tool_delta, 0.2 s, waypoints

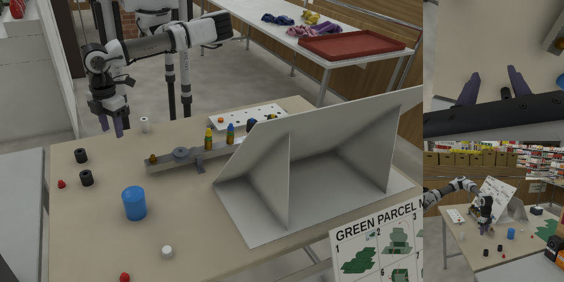R -288 522 748, 1 100 0, 83 -1 -55, 51. Base. Camera 1482, 1 60 80, 100 -2 0

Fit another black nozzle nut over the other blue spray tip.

R463456509500499474500
